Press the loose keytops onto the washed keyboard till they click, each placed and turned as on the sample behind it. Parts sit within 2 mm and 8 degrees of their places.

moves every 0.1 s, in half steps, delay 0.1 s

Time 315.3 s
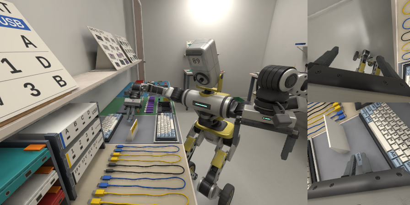C520 R460598446482575436404500527017e483576550 L577572340500600500417500556110e642540364

R508532504
R500524500
R500514500
hold
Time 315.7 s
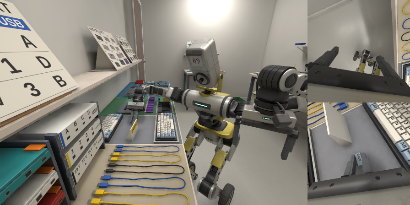C520 R463604448483575436403500526017e485578552 L577572340500600500417500556110e642540364

R500502500500500500510
R500502500500500500508
R500498500
R500486500
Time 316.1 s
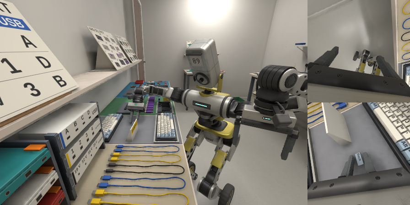C520 R463605448483575436403500526025e485579552 L577572340500600500417500556110e642540364

R500474500
R500474500
R499480498
R500490500
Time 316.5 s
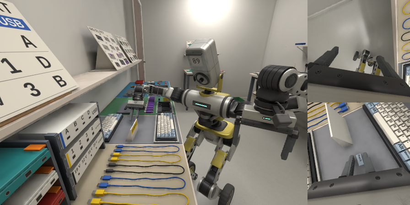C520 R463600448483575436403500526025e485577552 L577572340500600500417500556110e642540364

hold
R500500500
hold
R500500500500498500519
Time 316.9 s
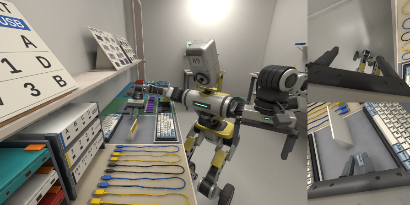C520 R463600448483575436403500526025e485577551 L577572340500600500417500556110e642540364

R502500499503484500500
R502500499504468499500
R502500499507452499500
R504500499510440499500
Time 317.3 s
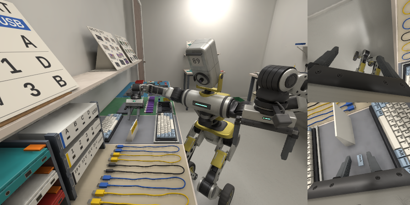C520 R464600448498577437400500503044e483576550 L577572340500600500417500556110e642540364

R504500499511430501500
R506502501511424504500e472458453
R506502501511418507500
R504498502510416509500
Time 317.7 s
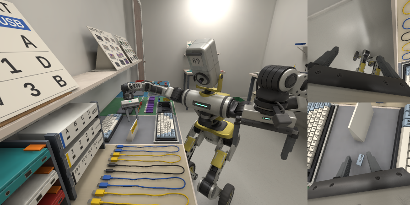C520 R465600448525582449410500456044e478570543 L577572340500600500417500556110e642540364

R505502503510418509500
R505502503509420511500
R503500503506426511500e484474440
R503500503503436510500
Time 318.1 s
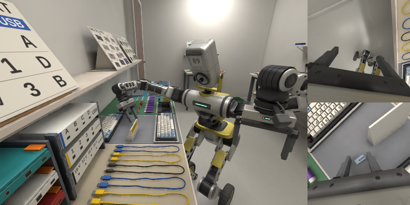C520 R466600448543587477453500412044e472562528 L577572340500600500417500556110e642540364

R501500504502448509500
R500502503502460506500
R500504500500478503500
R500506500
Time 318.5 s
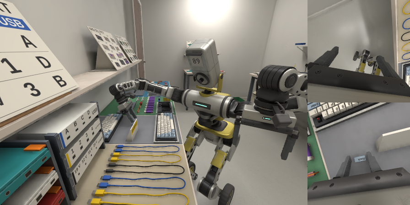C520 R466600449543590494487500401044e470559518 L577572340500600500417500556110e642540364

R501506502
hold
hold
hold
R498512501501502502500
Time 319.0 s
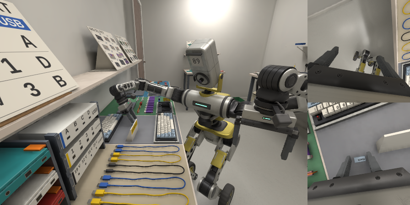C520 R466601449543590494488500401044e470559518 L577572340500600500417500556110e642540364

R498522501
R500522500500502500500e501500504
R500514500
R499506498
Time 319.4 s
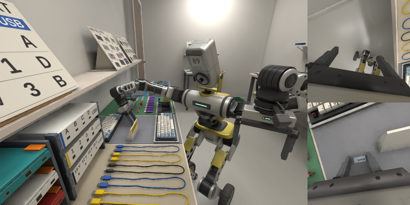C520 R466604449543590494487500401044e470560519 L577572340500600500417500556110e642540364

hold
hold
R501500502500500500490
hold
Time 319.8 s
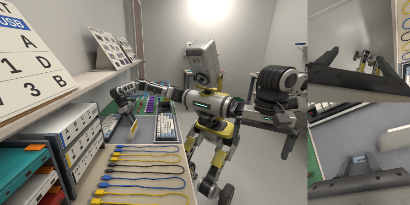C520 R466605449543590494487500401044e470560519 L577572340500600500417500556110e642540364

R500500500
R500500500500500500496
hold
R500500500
R500498500
R500486500
R504474502
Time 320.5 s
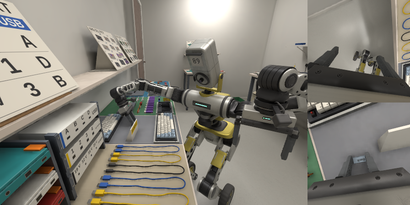C520 R466604449543590494487500401036e470560519 L577572340500600500417500556110e642540364

R523464509
R546458521500498500500
R567460533502494499500
R579468538500494497500
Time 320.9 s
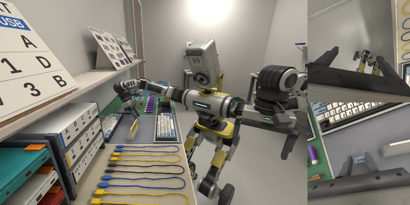C520 R473597452542590495488500401036e471559522 L577572340500600500417500556110e642540364

R588478544499494498500e518504550
R594484547500492500500
R591492544502494499500
R586500540502494499500
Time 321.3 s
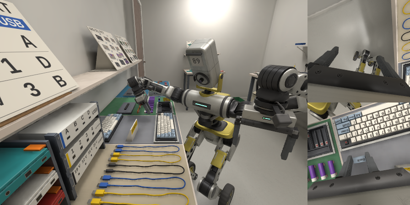C520 R493592462542590497493500400036e475560533 L577572340500600500417500556110e642540364

R573506535500494497500
R556512526500496497500
R530514514
R509512505
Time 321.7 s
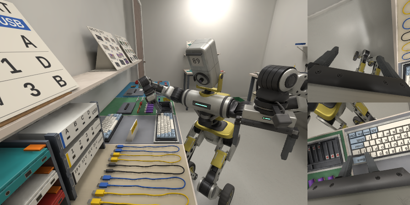C520 R507594469543590499496500400036e477563539 L577572340500600500417500556110e642540364

R500508500500500500500
hold
hold
hold
R500508500
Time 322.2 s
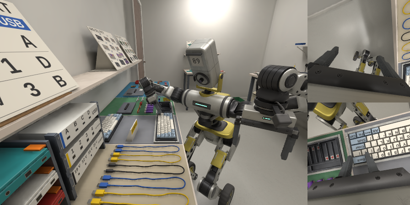C520 R507595469543590499496500400036e477564539 L577572340500600500417500556110e642540364

R500516500
R498516501
R497512500
R499508498
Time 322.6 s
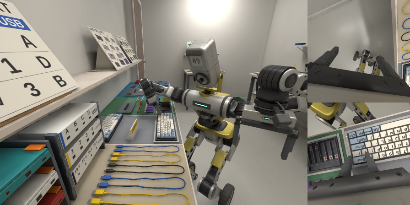C520 R507598469544590499496500400036e477566540 L577572340500600500417500556110e642540364

R500502500500500500510
R501500502500500500505
hold
hold
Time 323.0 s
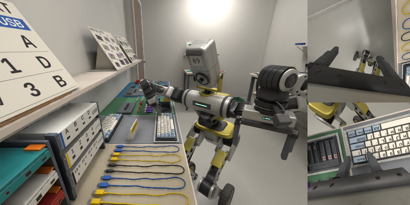C520 R507599469543590499496500400046e477566540 L577572340500600500417500556110e642540364

R500498500
R502488499
R503480500
R503486500
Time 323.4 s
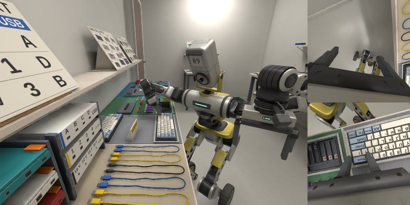C520 R507598469544590499496500400041e477565540 L577572340500600500417500556110e642540364

hold
hold
R500500500500500500460
hold
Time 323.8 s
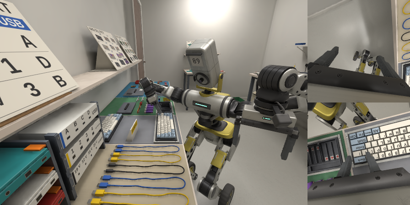C520 R508596469543590498496500400032e477565539 L577572340500600500417500556110e642540364

hold
hold
R500502500
R499512498
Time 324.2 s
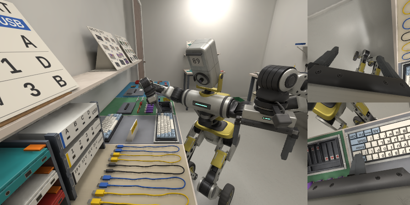C520 R508596469543590498496500400000e477565539 L577572340500600500417500556110e642540364

R498522501
R500526503
R501522502
R501522502
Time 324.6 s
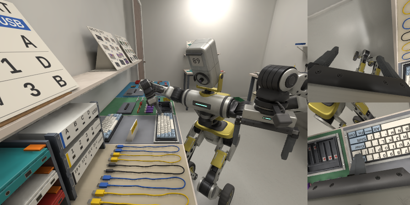C520 R507599469543590498496499400000e477566540 L577572340500600500417500556110e642540364

hold
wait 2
R501524502
R501526502
hold
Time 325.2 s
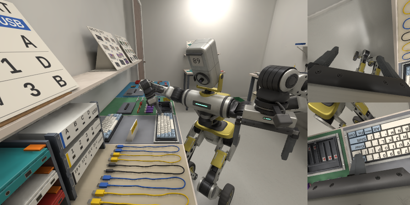C520 R507599469544590498496499400000e477566540 L578572340500600500417499556110e642540363

hold
R501504502e502492499
R502482499503500500540e501480494
R501458486500508500540
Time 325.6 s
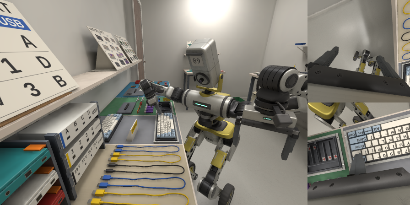C520 R507599469544590498496500400000e478566540 L577573340500600500417500556110e642540364

R498444470499516498540
R496440451499520496540
R495440441499524496540
R495446441499524496530
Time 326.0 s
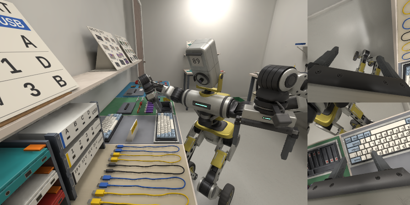C520 R507588463545589494486500401080e476559535 L577572340500600500417500556110e642540364

R496456451499520496500
R497474471
R499492490499504498500
hold
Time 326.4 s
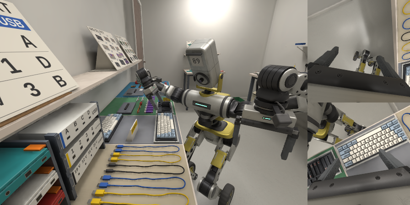C520 R506579453546588487473500404110e475552528 L577572340500600500417500556110e642540364

hold
hold
hold
hold
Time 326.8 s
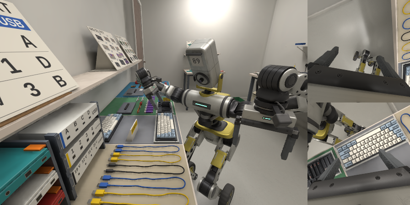C520 R506579453546588486472500404110e475553528 L577572340500600500417500556110e642540364

hold
hold
hold
hold
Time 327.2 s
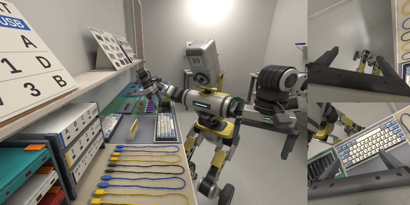C520 R506579453546588486472500404110e475553528 L577572340500600500417500556110e642540364

hold
hold
hold
hold
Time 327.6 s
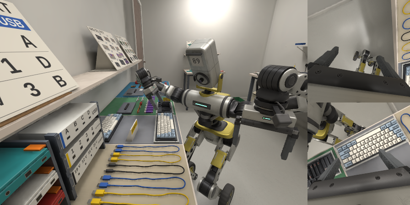C520 R506579453546588486472500404110e475553528 L577572340500600500417500556110e642540364

done
